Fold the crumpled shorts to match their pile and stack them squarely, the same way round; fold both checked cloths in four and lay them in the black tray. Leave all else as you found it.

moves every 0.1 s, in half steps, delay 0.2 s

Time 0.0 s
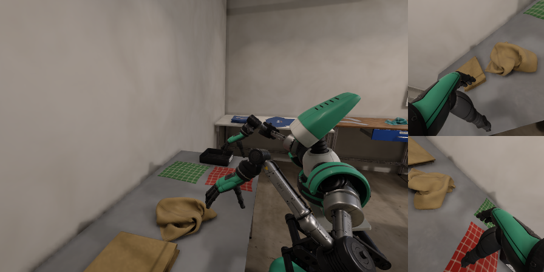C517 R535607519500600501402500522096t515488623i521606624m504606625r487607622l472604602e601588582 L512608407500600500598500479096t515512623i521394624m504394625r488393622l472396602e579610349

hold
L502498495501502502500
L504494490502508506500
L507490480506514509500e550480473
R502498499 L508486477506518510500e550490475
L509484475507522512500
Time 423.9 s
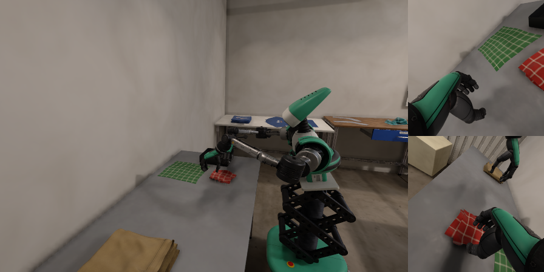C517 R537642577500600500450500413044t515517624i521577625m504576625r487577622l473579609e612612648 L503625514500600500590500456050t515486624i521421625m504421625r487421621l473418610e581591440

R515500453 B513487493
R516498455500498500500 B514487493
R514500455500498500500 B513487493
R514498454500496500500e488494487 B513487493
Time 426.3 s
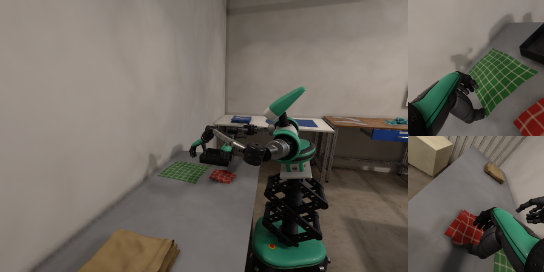C517 R537642577500600500450500413044t515517624i521577625m504576625r487577622l473579609e591611669 L485626564500600500585500448050t515486624i521421625m504421625r487421621l473418610e555591483

R502500488 B503497498
R503500490 B503497499
hold
R501498497
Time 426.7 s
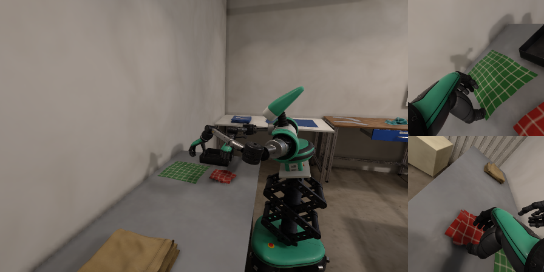C517 R536642577500600500451500413044t515517624i521577625m504576625r487577622l473579609e590610670 L484626567500600500585500447050t515486624i521421625m504421625r487421621l473418610e554591486

hold
R501498497
hold
hold
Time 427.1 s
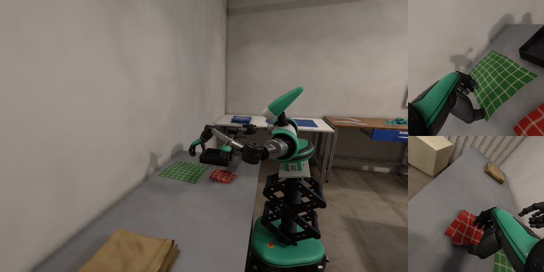C517 R536642577500600500451500413044t515517624i521577625m504576625r487577622l473579609e589610670 L484625567500600500585500447050t515486624i521421625m504421625r487421621l473418610e553591487

Lt500499500l500499500
L505500502500506500500t500497500i500501500r500502500l500503500
L509502505500514500500t500492500i500504500m500502500
R500500500500498500500 L515504509500524500500t500498500i500501500m500501500
R500502500 L518506512500530500500t500493500i500504500m500502500
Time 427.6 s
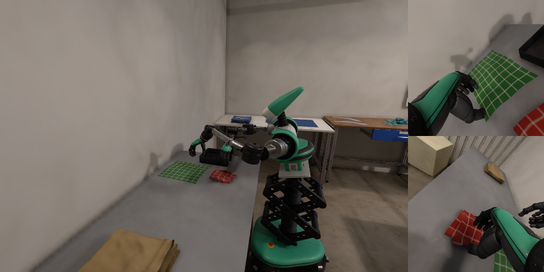C517 R536642577500600500451500413044t515517624i521577625m504576625r487577622l473579609e589610670 L484625568500600500584500446049t515485624i521421625m504421625r487421621l473418610e553591486

R500504500500498500500 L520508513500532500500t500503500i499500500
R502504499 L522510513500532500500i500501500
R502504499500498500500 L522510513500532500500i500499500
L522510513500532500500
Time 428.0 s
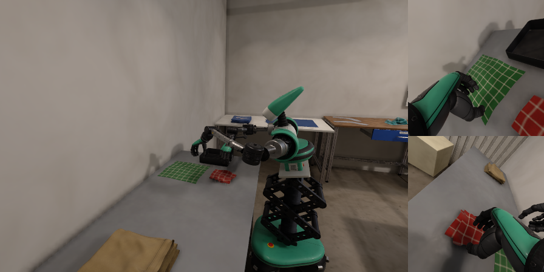C517 R536642577500600500451500413044t515517624i521577625m504576625r487577622l473579609e589610670 L487627570500600500573500431041t515479624i521424625m504423625r487422621l473421610e554592486

R501504502500498500500 L522514513500532500500
R501504502500498500500 L522514513500534500500
R501504502500498500500 L523514514502534499500
R500504500 L523514514502534499500
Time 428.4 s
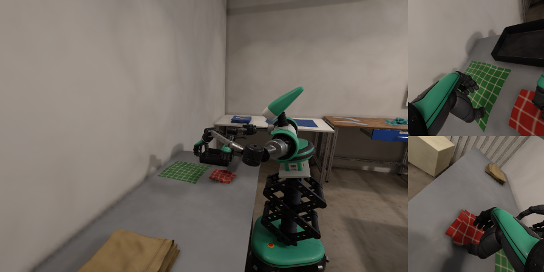C517 R536643577500600500453500412044t515517624i521577625m504576625r487577622l473579609e589610670 L492629572500600500555500417045t515483624i521424625m504423625r487422621l473421610e554593486

R500504500500498500500 L525516514500532500500
R502506499 L525518514499532498500
R502504499500498500500 L525518514499532498500e494498507
R503506501500498500500 L525520514500534500500
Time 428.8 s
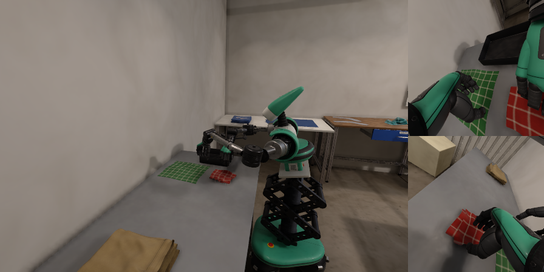C517 R536644577500600500454500411044t515517624i521577625m504576625r487577622l473579609e589611670 L496632575500600500534500406045t515483624i521424625m504423625r487422621l473421610e553595486

R501506502500496500500 L525520514500532500500
R501506502 L526524516500532500500
R502506499 L526526516500532500500
R502506499500498500500 L526528516500534500500
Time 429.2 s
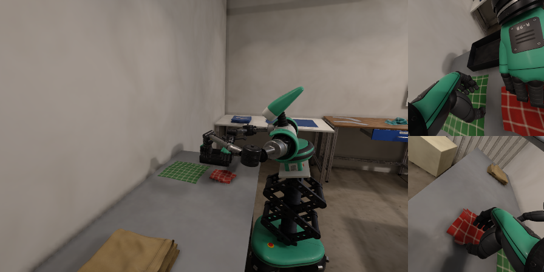C517 R537645577500600500455500411044t515517624i521577625m504576625r487577622l473579609e590612670 L501636578500600500512500401045t515483624i521424625m504423625r487422621l473421610e552595488

R503506501 L527528513499534498500
R501508502500496500500 L528528515499532498500
R503508501 L528530515500532500500
R503508501 L526530516500532500500
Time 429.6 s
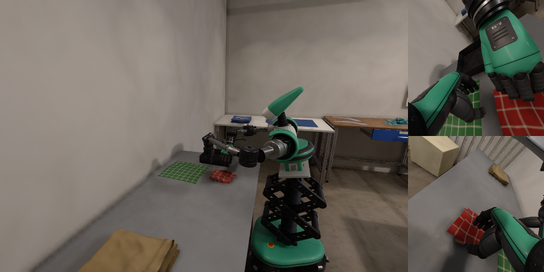C517 R537647577500600500457500410044t515517624i521577625m504576625r487577622l473579609e590613670 L506642581500600500489500401045t515483624i521424625m504423625r487422621l473421610e549597490

R503506501498498501500 L522526513500526500500
L516518508500520500500
L510510504
R500500500
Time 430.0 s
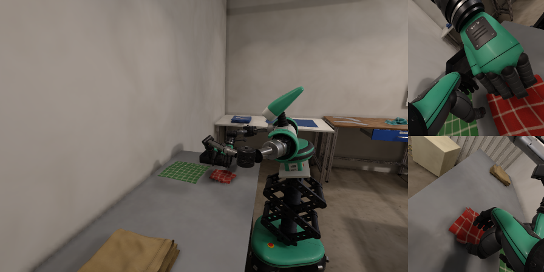C517 R537649578500600500458500409044t515517624i521577625m504576625r487577622l473579609e590614670 L511648584500600500468500405045t515483624i521424625m504423625r487422621l473421610e547599494

hold
hold
R502504499t500498500i500502500m500502500r500502500l500502500 L501504502
R503508497 L504510505
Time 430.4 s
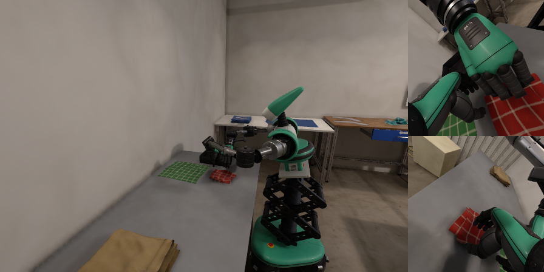C517 R537649578500600499459499409044t515517624i521577625m504576625r487577622l473579609e590614670 L513649585500600500464500407045t515483624i521424625m504423625r487422621l473421610e547600494

R503516497498500501500m500502500l500502500 L509516505497500499500
R503522497 L509520507e499498503
R502526499497500503500 L509524507498500501500
R502526499 L507526506498500501500
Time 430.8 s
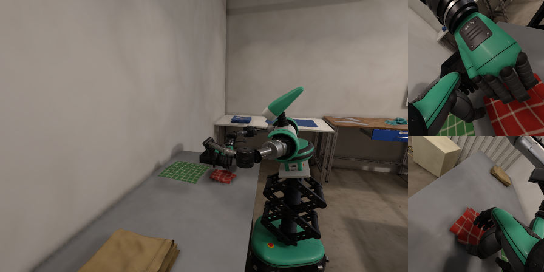C517 R537651577500600499459499409048t515516624i521578625m504578625r487579622l473581609e591615670 L514652585500600499464499407045t515483624i521424625m504423625r487422621l473421610e546600495

R502528499 L503528503498500501500
R502526499 L500528500
R500522500 L499522498
R500516500 L500516500
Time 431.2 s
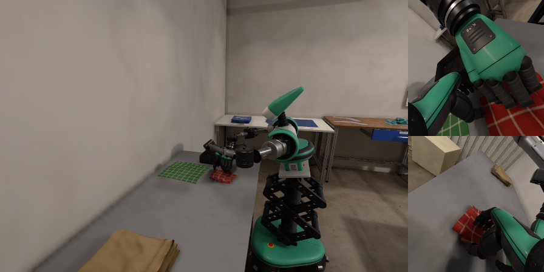C517 R538657577498600498459497409048t515515624i521578625m504579625r487579622l473581609e592618671 L515657586500600498464498407045t515483624i521424625m504423625r487422621l473421610e546601496

R500508500
hold
hold
R500500500 L502500499
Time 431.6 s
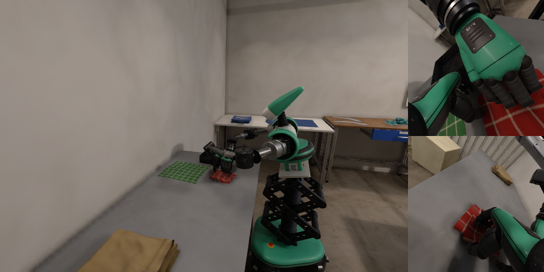C517 R538659577498600498459497409048t515515624i521578625m504579625r487579622l473581609e592620671 L514660586500600498464498407045t515483624i521424625m504423625r487422621l473421610e546602496

R500504500 L502502499
R500506500 L502506499
R502508499 L500508500
R500508500 L500510500
R500510500498500501500 L500508500
R500508500 L502508499
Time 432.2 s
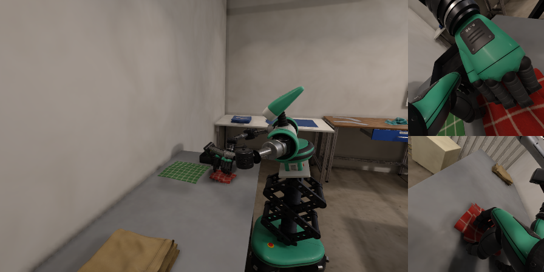C517 R538661577498600498459497409048t515515624i521578625m504579625r487579622l473581609e593621671 L515661586500600498464498407045t515483624i521424625m504423625r487422621l473421610e546603496

R502508499 L500508500
R502508499 L500510500
R500510500 L500510500
R500510500 L502508499
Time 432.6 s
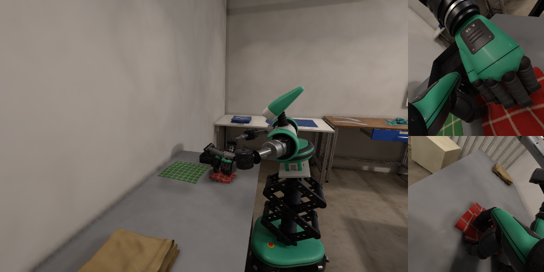C517 R538662577498600497459496409048t515515624i521578625m504579625r487579622l473581609e593622671 L515663586500600498464498407045t515483624i521424625m504423625r487422621l473421610e546603496

R500510500 L502508499
R502508499 L502508499
R500500500 L500500500
R500498500t500499500r501500500 Lt500499500
